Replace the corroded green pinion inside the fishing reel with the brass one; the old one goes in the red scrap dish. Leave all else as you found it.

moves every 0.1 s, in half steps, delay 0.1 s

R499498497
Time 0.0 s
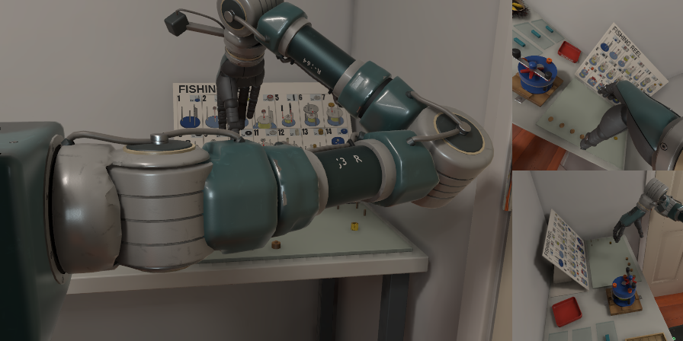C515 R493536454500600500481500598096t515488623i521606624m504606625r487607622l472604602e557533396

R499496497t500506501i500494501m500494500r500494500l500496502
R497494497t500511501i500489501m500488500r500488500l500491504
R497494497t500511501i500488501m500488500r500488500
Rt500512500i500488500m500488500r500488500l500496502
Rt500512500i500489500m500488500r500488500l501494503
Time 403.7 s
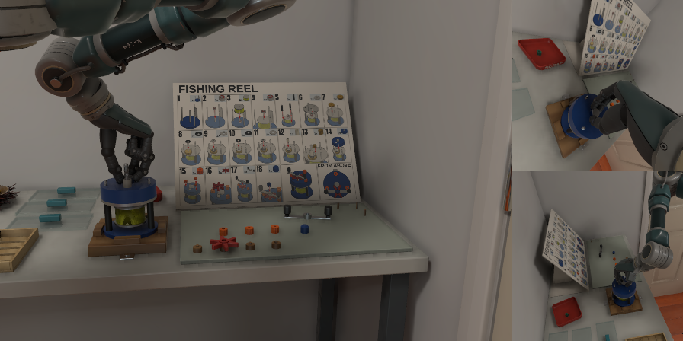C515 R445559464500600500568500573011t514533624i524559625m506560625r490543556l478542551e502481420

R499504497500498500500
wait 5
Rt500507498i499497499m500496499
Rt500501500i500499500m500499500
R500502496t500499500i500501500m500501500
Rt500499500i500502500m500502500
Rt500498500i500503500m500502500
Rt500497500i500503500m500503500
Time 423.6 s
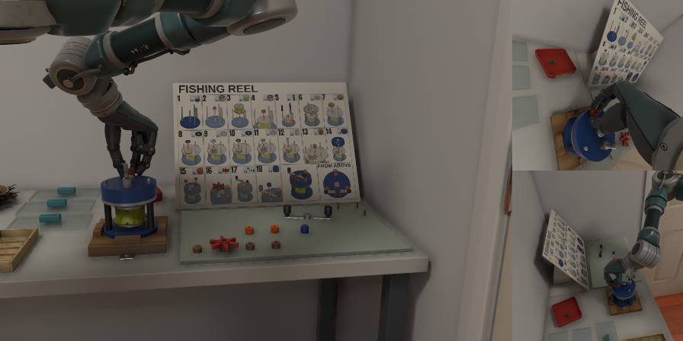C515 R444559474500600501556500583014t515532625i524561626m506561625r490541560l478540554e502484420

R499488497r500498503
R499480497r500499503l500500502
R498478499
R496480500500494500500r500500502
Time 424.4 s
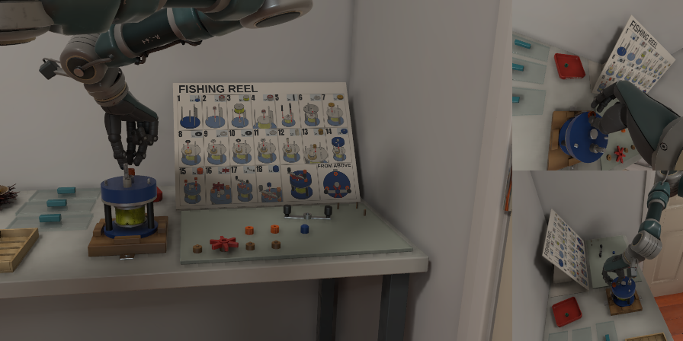C515 R444554474500600499519501598014t515532625i524562626m506561625r490540565l479540559e510482413

R498500495502404501500
R497500497500410500500e534492460
R496498499500440500500
R498496499501474503500
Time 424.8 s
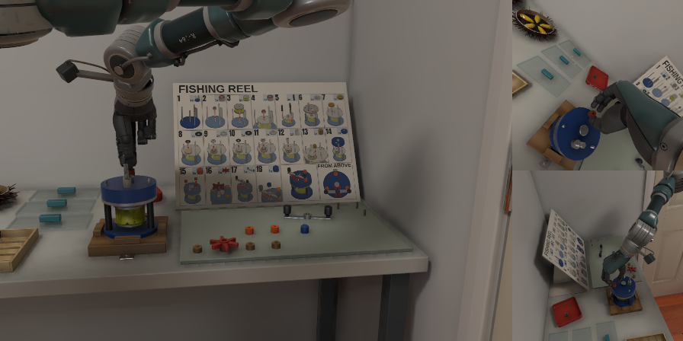C515 R444554474501600500462500593014t515532625i524562626m506561625r490540566l479540559e517481405

hold
hold
Rt500503500i499498500m499498500
hold
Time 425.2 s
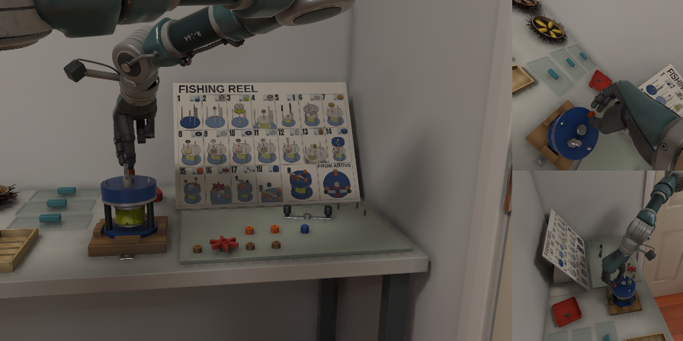C515 R444554474500600500460500592013t515533625i524561626m506560625r490540566l479540559e518482404

Rt500503500
Rt500504500i499498500m499498500
hold
Ri499498500m499498500
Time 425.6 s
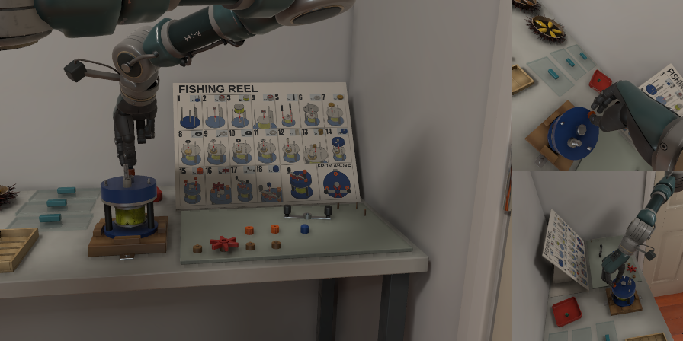C515 R444554474500600500460500592006t515537625i522559626m504558625r490540566l479540559e518482404

Ri499498500m500498500
hold
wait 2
R496508499
R496516499500504500500
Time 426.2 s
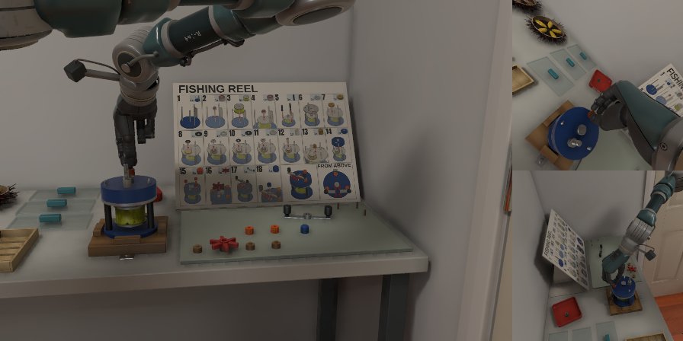C515 R444555474500600500460500592004t515538625i521557626m504556625r490540566l479540559e518482404

R498514499501522498500
R499508497501544498500m499501502
R499508497498578499500m499503503
R499508497498604499500t500501499m498504504
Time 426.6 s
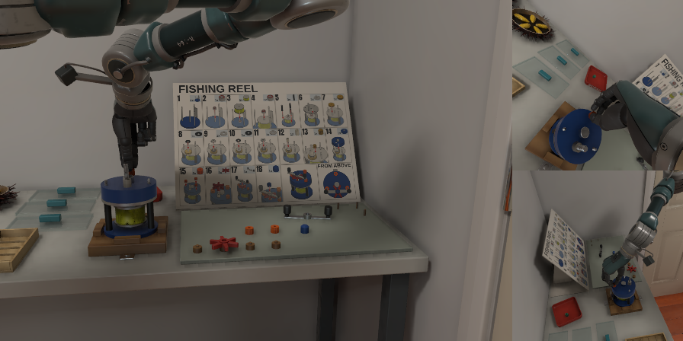C515 R444555475500600500488500599003t515538625i521557626m504554624r490540566l479540559e515483408

R501508498498620499500m499506504
R501508498501626498500m499508505
R501508498501628498500m500510505
R500508496500628500500t500499501m501512505
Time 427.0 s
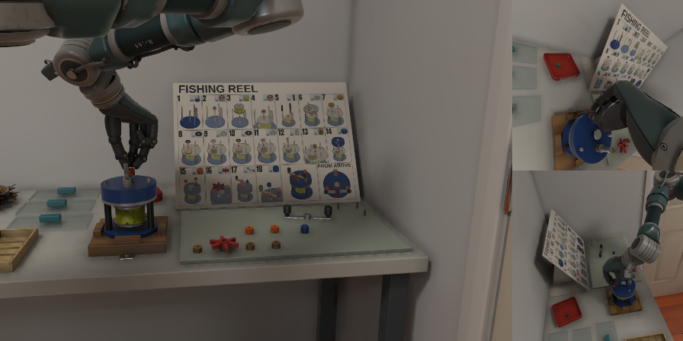C515 R444555475500600501567500574002t515539624i521557626m504554625r490540566l479540559e500485422

R500510494498628499500m501513505
R502512494498628499500m501513504
R502512494498628499500m500511503
R503510493500628500500m498509503
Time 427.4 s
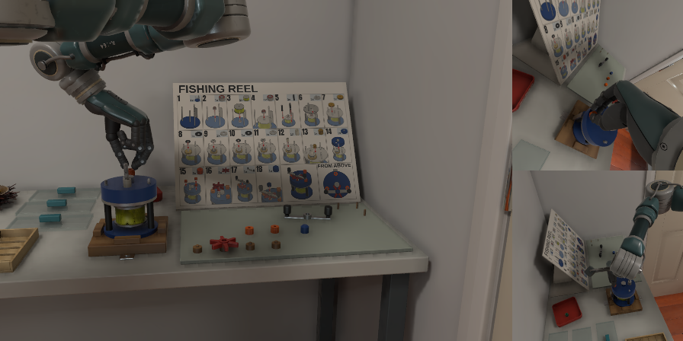C515 R444555475500600501600500495005t515538625i521557626m505558625r490540566l479540559e485491431

R503508493500626500500m497507503
R501508492500626500500m496504503
R499508493500628500500m497503504
R497508492500628500500m498501503e484460507
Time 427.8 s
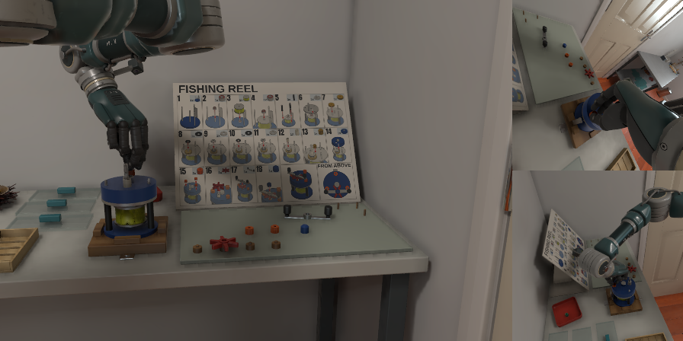C515 R445556475500600500560500420004t515538625i521557626m502556625r490540566l479540559e478493433

R497508492501628503500m500501504
R497506497504628501500m502505504
R498510495499628502500m503506504e558498478
R497510497500628500500m504510504e573494469
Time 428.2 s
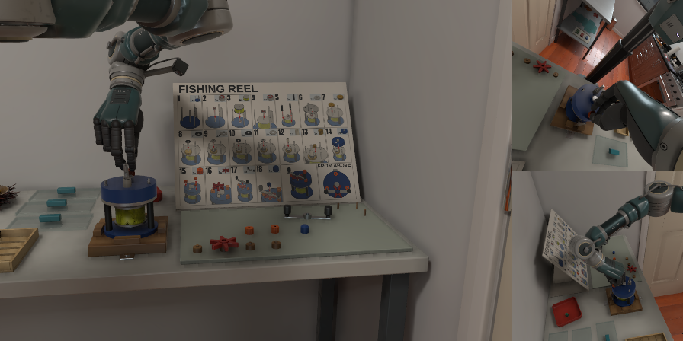C515 R444556474500600500477500403003t515538625i521557626m505553625r490540566l479540559e484488431

R497510497500628500500m503511503
R498512495500628500500m501512502
R500510496500628500500m497513503
R498508495500626500500m496512504
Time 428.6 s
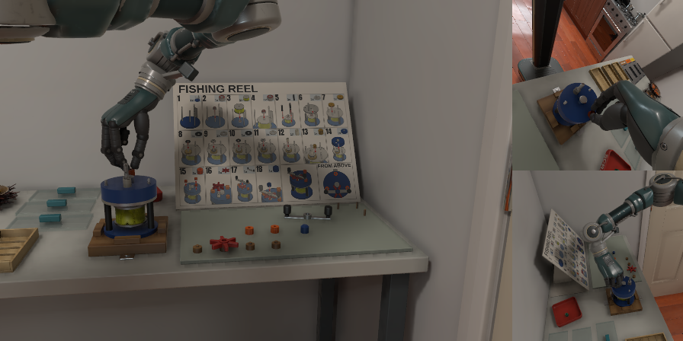C515 R444556474501600500410501456004t515538625i521557626m506557624r490540566l479540559e502486420

R496508494502616501500t500500499m495510505
R493508495502606501500m495505504
R493502495501588503500i499500499m500493500
R495502496501554503500t501503499m503491498
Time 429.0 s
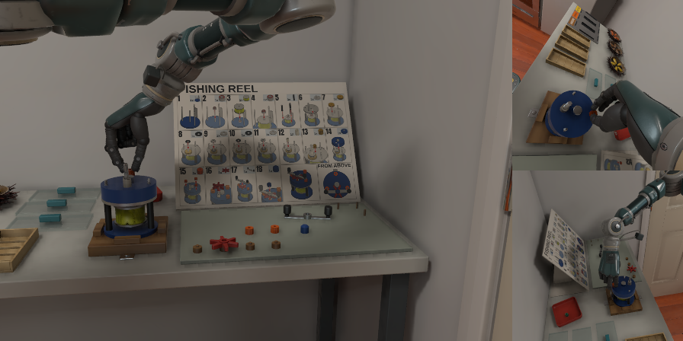C515 R444556474501600500404501528009t514536624i521557626m501562628r490540566l479540559e515483408

R497498497t502505499i499500498
R497488497500490500500t502506500m501497498e497492503
R497482497500462500500t502507500i501499500e488496513
R497484497500428500500t501504500i501500501e469508535
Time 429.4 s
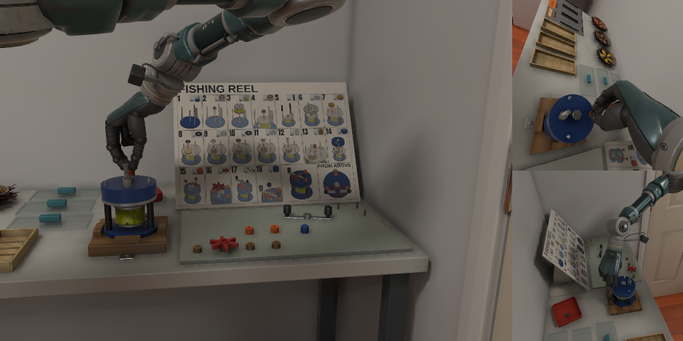C515 R444555474500600500403500526000t516542624i520557624m504556626r490540566l479540559e514481408

R499492497500404500500t500498500
R498496499500386500500t500496501i500500501
R499498497500376500500t499496501
R499498497498372499500
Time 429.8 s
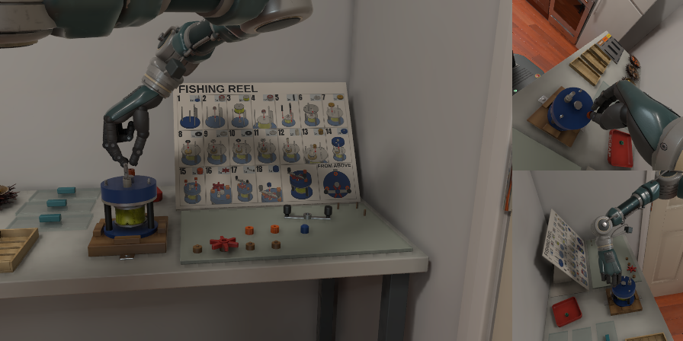C515 R444554474500600501412500453002t516539625i521557626m504556625r490540566l479540559e502485420

R499498497499372497500
R500498500499372497500
R501498498499370497500e406492542
R501498498499370497500
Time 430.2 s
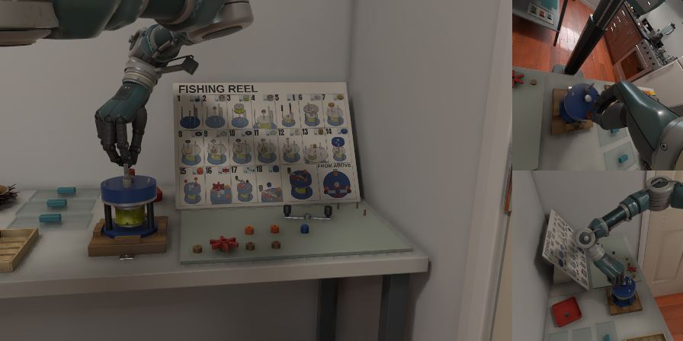C515 R444554474499600500481500402003t515539625i521557626m504556625r490540566l479540559e483486431

R500496500501370498500
R499498502501372496500e459474511
R502498501501372496500e472456506
R500498500501372498500
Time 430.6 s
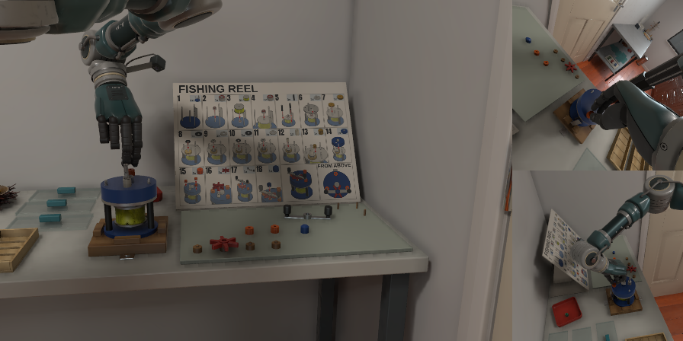C515 R444554474499600500565501424003t515539625i521557626m504556625r490540566l479540559e475479434

R498500499499370497500e508454490
R498500499499372497500
R498498499498372499500e548472478
R499498497500372500500
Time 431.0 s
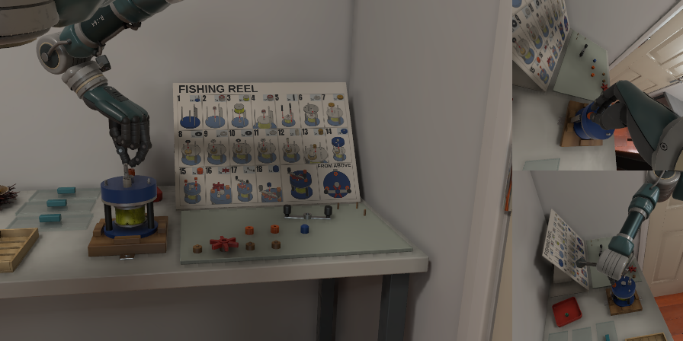C515 R444554475500600500600500504003t515539625i521557626m504556625r490540566l479540559e480471431

R497500497500372500500
R495500496500374500500e590504454
R493500495500374500500
R495500496499372502500e610534430
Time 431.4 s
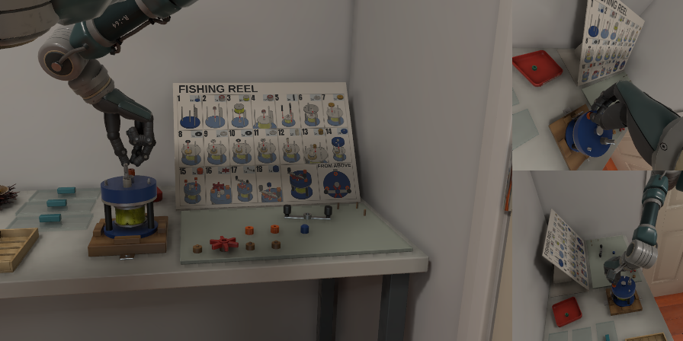C515 R444554474500600500559500581003t515539625i521557626m504556625r490540566l479540559e497471422

R498498495500374500500
R501502496500386500500
R499502497501400503500
R498504499501416503500
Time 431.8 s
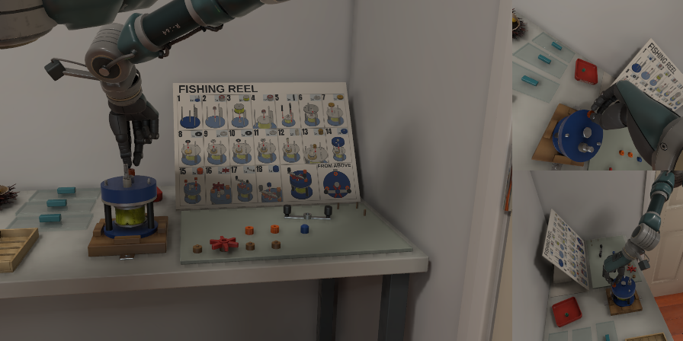C515 R444554474501600500482501598003t515539625i521557626m504556625r490540566l479540559e513475409

R500502500501448503500
hold
hold
R499498497500500500500
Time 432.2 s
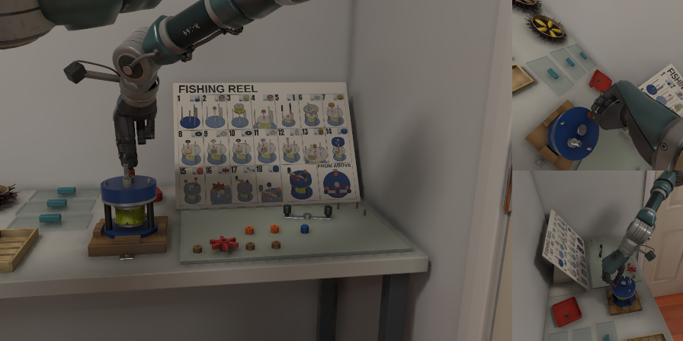C515 R444554474500600500460500592003t515539625i521557626m504556625r490540566l479540559e516475406

hold
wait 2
R498508499
R496514499500504500500
R497512497500522500500e497522507
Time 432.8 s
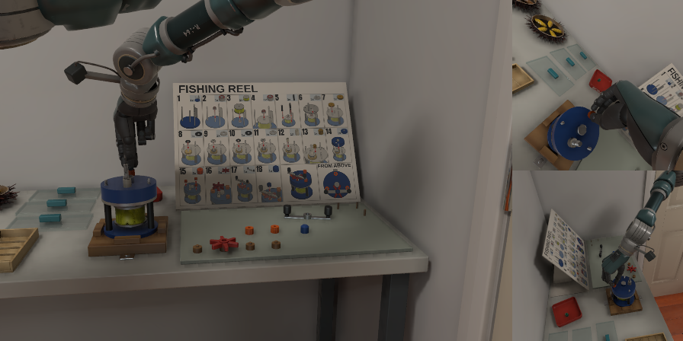C515 R444556474500600500461500592003t515539625i521557626m504556625r490540566l479540559e516475406

R497506497500546500500t500499500e496528511
R498506499498580499500t501498499e480534529
R497506501498608499500t501497499
R497504501501624498500t502496499
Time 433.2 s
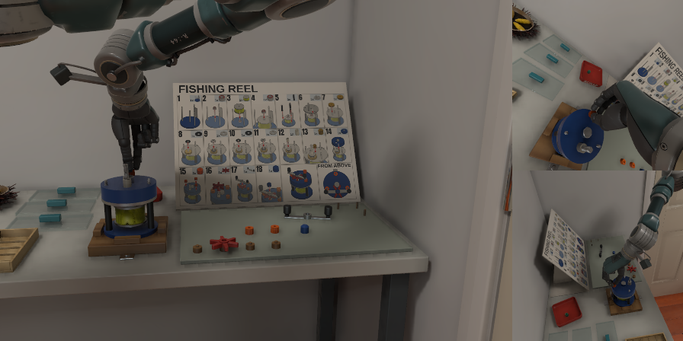C515 R444556474499600499509501600003t514538623i521557626m504556625r490540566l479540559e511481412

R498502499503628497500t502497500
R498502499501628498500t503498502e404504571
R501500498501628498500t503500503
R501500498501628498500t502504502m501498500e411506550
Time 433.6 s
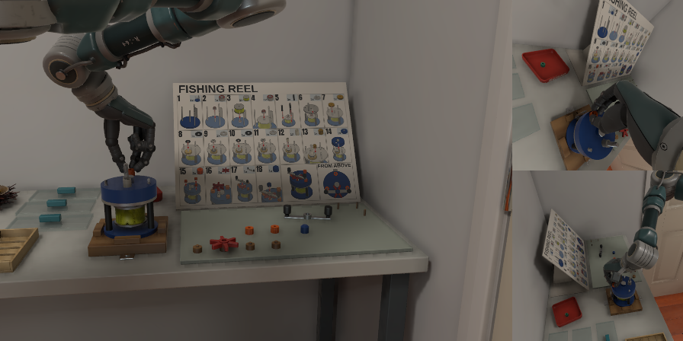C515 R444556475499600500583501556008t516534625i521557626m503557626r490540566l479540559e494482426

R501502496501628498500t502508500m501498499e414496541
R501498496501628498500t501511498m502496499e417480534
R500496496501628498500t500513496m501495498e429482525
R500498496501626498500t499512494i500500499m500494497e448502518
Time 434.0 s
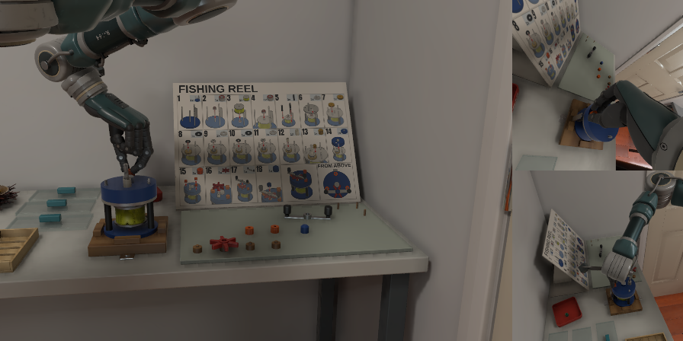C515 R444557475500600500598501482007t518536626i521557626m505558626r490540566l479540559e482481432

R501498496500626500500t497506496m499492496
R500502494500626500500t495501495i500499498m499490495
R500502496501626503500t495498496i500499500m500490495e506530500
R496502494502626501500
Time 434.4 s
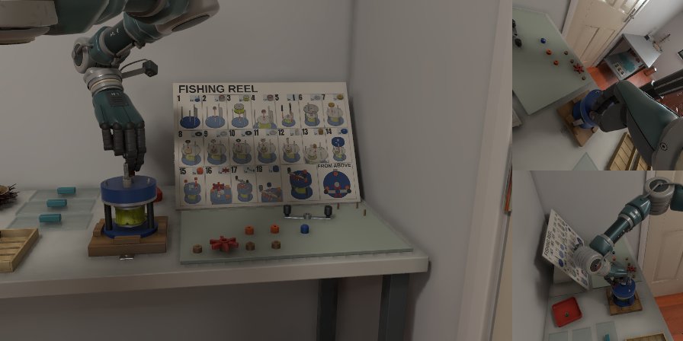C515 R445557474500600500539500408001t515540621i521556624m503554624r490540566l479540559e476484434

R497500497502626501500
R497500497502626501500t500502505i500501501m501504502
R499500497501628503500t502508504m502508504
R500502496501628503500m503510504
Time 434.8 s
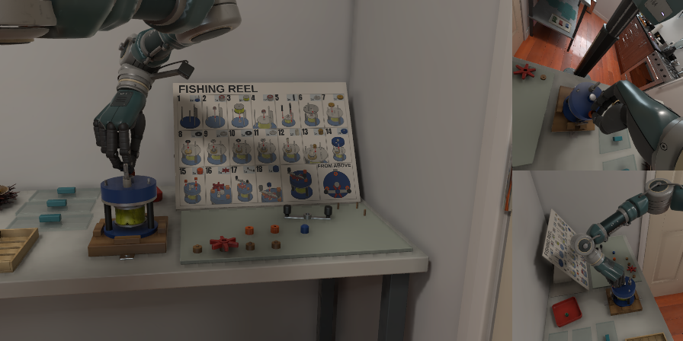C515 R444556474501600500454501411000t513542624i521558626m504557626r490540566l479540559e488487429

R499506493502626501500m500502500
R497506492500626500500m499497498
R497506492499624502500i499498499m498495498
R497506492501616503500i499497499
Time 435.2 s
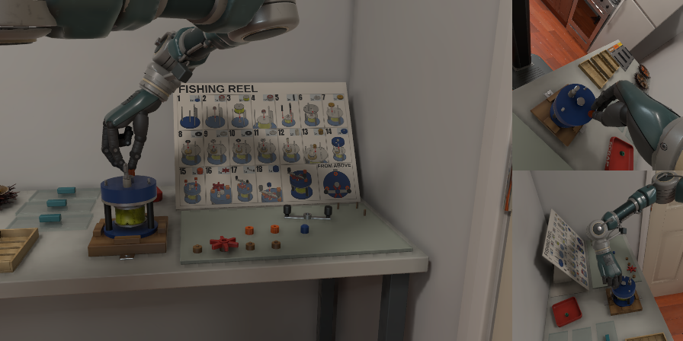C515 R444556474501600500402501479000t512544624i521557626m504557626r490540566l479540559e507486416

R494506493502604501500i499497499
R494506493502582501500
R494506493501550503500i501498499
R496500494501514503500i502500499
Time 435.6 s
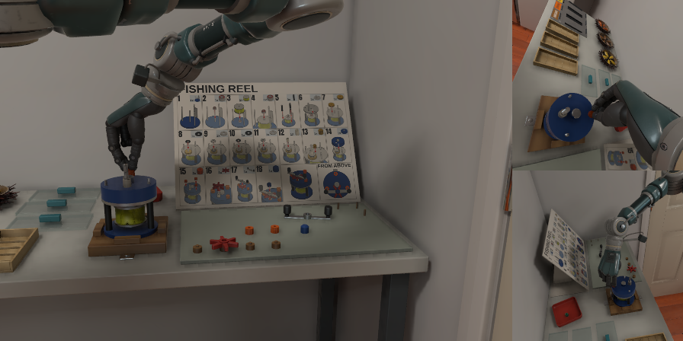C515 R444556474500600500407500536000t511543625i520555625m504556625r490540566l479540559e516482407

R496490494500486500500i502501500e496498505
R496484494501456498500i501502501e484500519
R497486497501424498500i500502501e469510535
R499494497500402500500i499500500e448520554
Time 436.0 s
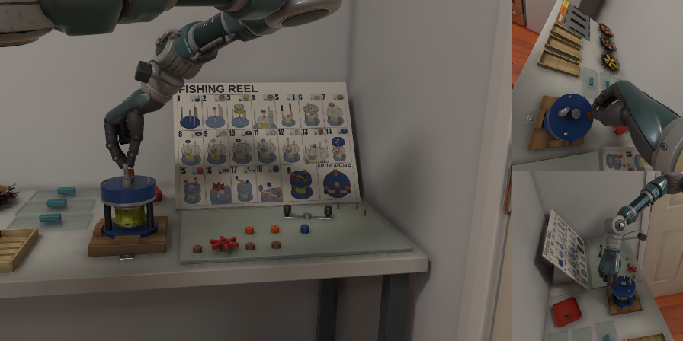C515 R444554474501600500400501510000t514546624i522557625m504556625r490540566l479540559e513483411

R501498498500386500500i499500500
R501498498500376500500
R499496497500372500500
R499498497499370497500
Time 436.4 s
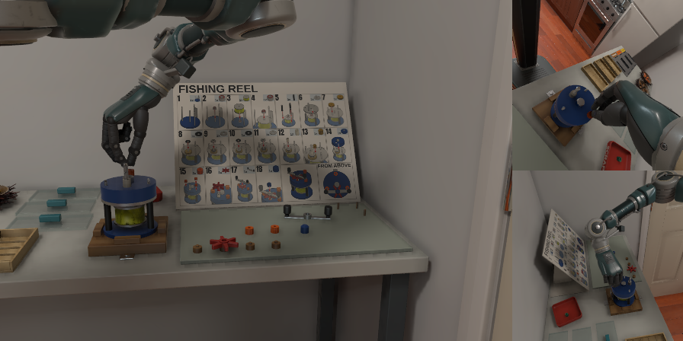C515 R444554474499600500426500433000t514546624i521557625m504556625r490540566l479540559e497486424

R500496500499370497500
R500498500499372497500e406490540
R500498500501372498500
R502498501501370496500
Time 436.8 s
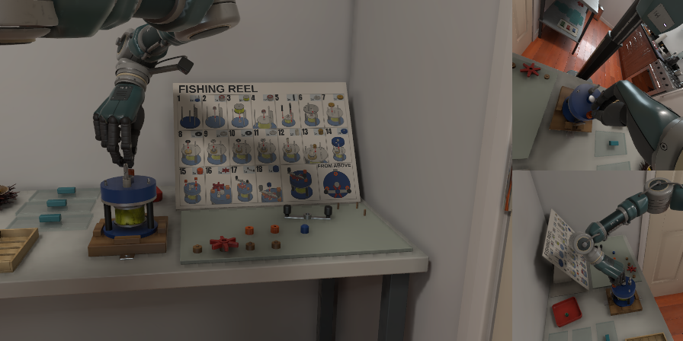C515 R444554474498600500506500400000t514546624i521557625m504556625r490540566l479540559e480485433

R502498501501370496500e457460511
R502498501501372496500
R500496500501372498500
R498500499501372498500
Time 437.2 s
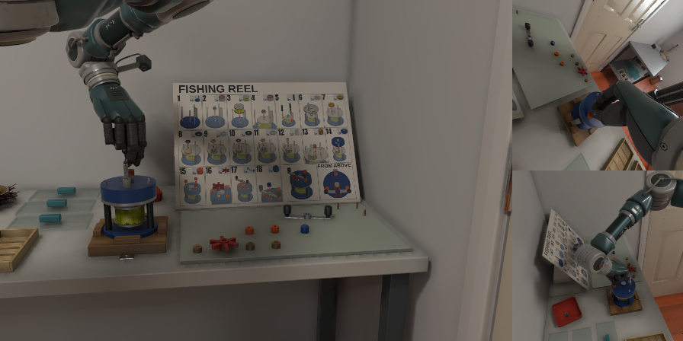C515 R444554474499600500582501442000t514546624i521557625m504556625r490540566l479540559e475477433

R500498500501372498500
R498498499499372497500
R497498497498372499500
R495500496498372499500
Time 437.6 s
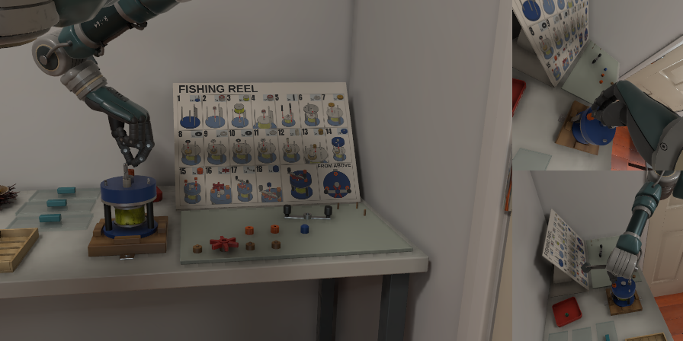C515 R444554475500600500596500528000t515546624i521557625m504556625r490540566l479540559e484471429

R495500496500372500500e595506452
R495500496500372500500
R498500495499372502500e612530426
R498500495499376502500
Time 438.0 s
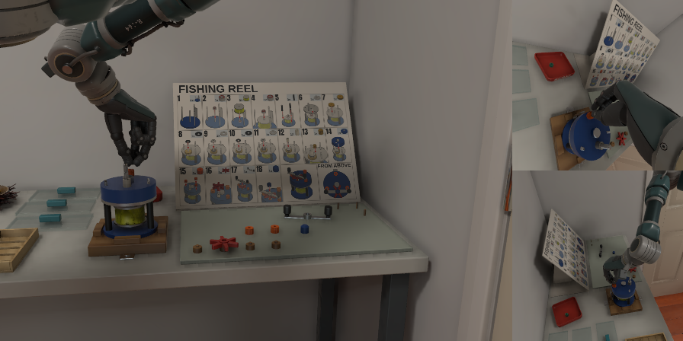C515 R444554474500600500547500588000t515546624i521557625m504556625r490540566l479540559e498471421

R500500496501388503500
R499500497501402503500
R498504499501418503500
R499502502502452501500
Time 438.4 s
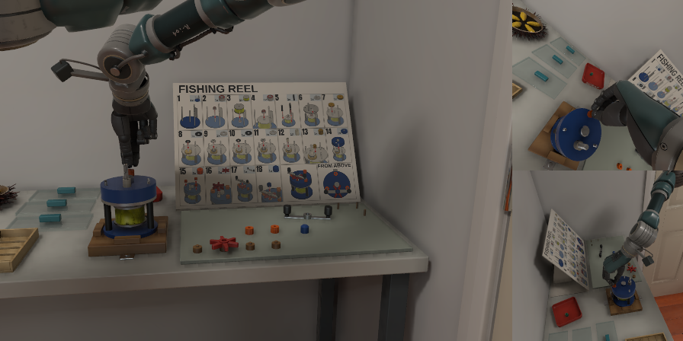C515 R444554474500600500467500595000t515546624i521557625m504556625r490540566l479540559e515475407

R500500500502482501500
hold
hold
hold
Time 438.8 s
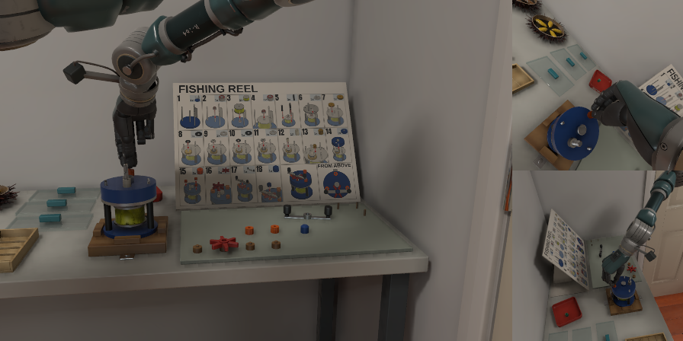C515 R444555474500600501460499592000t515546624i521557625m504556625r490540566l479540559e516475406

Rt499492502
Rt499492501
Rt499494500
R498498499
hold
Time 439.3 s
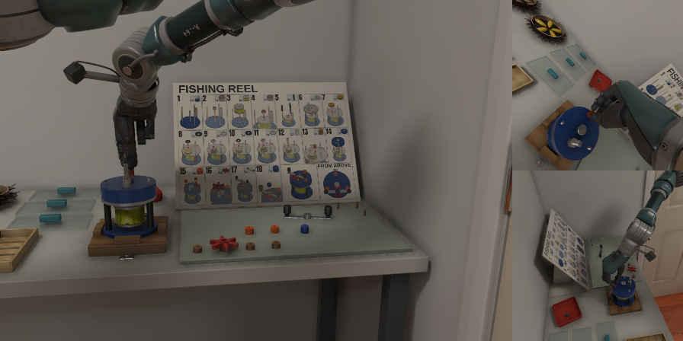C515 R444555474500600501460500592003t513539625i521557625m504556625r490540566l479540559e516475406

hold
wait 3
R497508497
R497514497500504500500
R497514497498522499500e500522506
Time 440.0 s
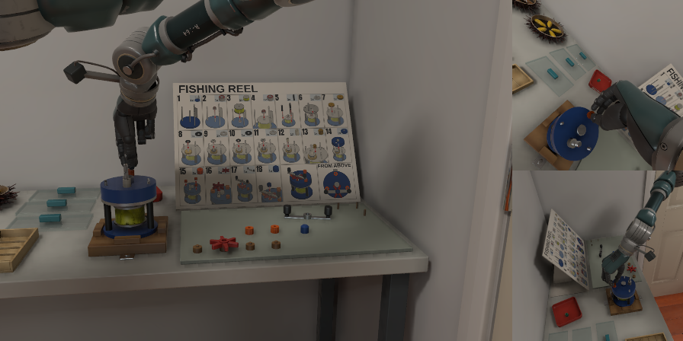C515 R444556474500600500460500592003t513538625i521557625m504556625r490540566l479540559e516476406

R497506497500544500500e496528511
R499506497500580500500t501499499e477534530
R498504499500608500500
R497504501501624498500t503497500
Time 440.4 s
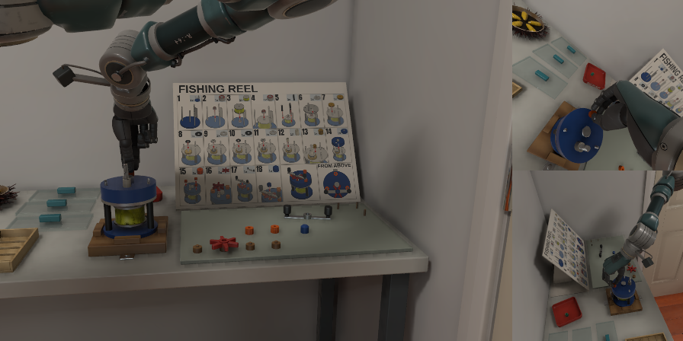C515 R444556474500600500499500600002t512539623i521557625m504556625r490540566l479540559e511481412

R497502501501628498500t503497501i499499500
R498502499501628498500t504498502e404504571
R500502500501628498500t505499502
R501502498501628498500t506499502i501500500e411510550
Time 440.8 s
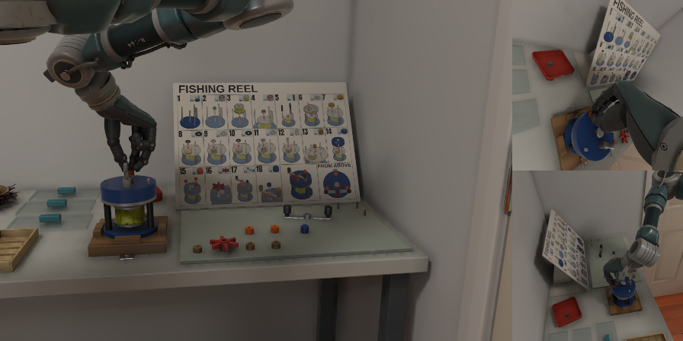C515 R444556475499600500576501565004t513537624i520557625m504556625r490540566l479540559e494482426

R500504496501628498500t505500502e414496541
R501500496501626498500t503504500e420478532
R501498496501628498500t501508498m501498500e427478527
R500498496500628500500t500510496m501497499
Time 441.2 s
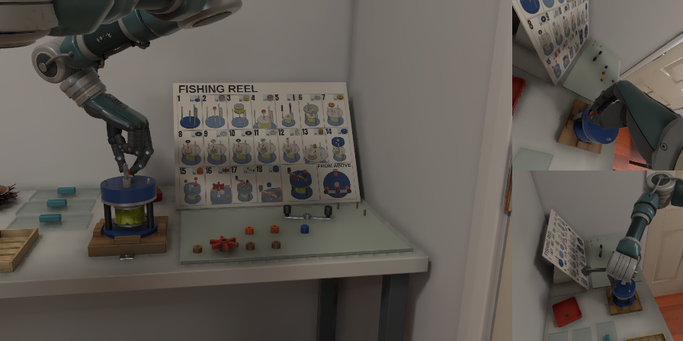C515 R444557475500600500598501483007t519536626i521557625m504557626r490540566l479540559e478480433

R500498496500626500500t498509495m501495499e473522508
R500500494500624500500t497506495i499500500m500493498
R499500493500624500500t495504495i499499500m500492497
R498500495502626501500
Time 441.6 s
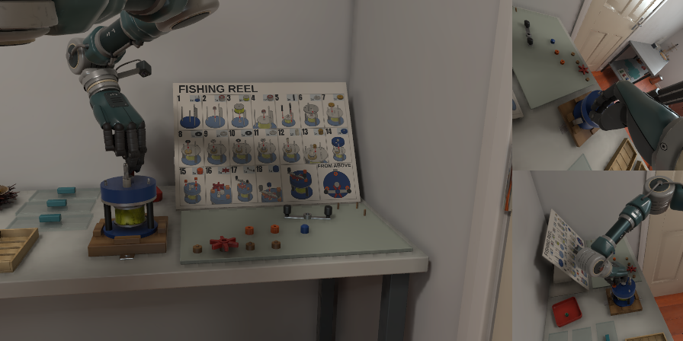C515 R444557474500600500549500413002t519540623i521557626m504556626r490540566l479540559e476485434

R498500495502626501500
R496500494502626501500
R498502495502626501500
R497502497502626501500m500501499
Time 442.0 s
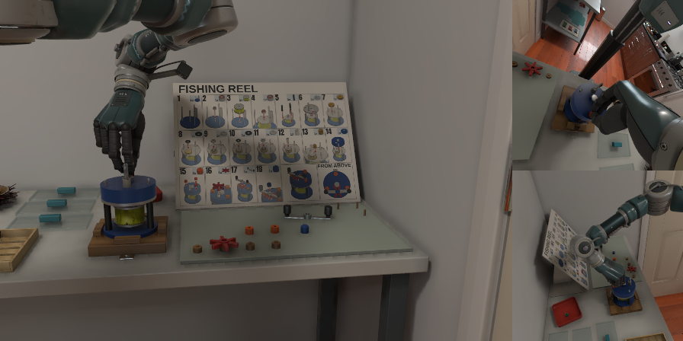C515 R444557474501600500463500407001t516540621i521557626m504554626r490540566l479540559e489488429

R497502497502624501500i501500499m500503499
R497502497502624501500m499503499
R495502496502624501500
R495500496501616503500m499499501
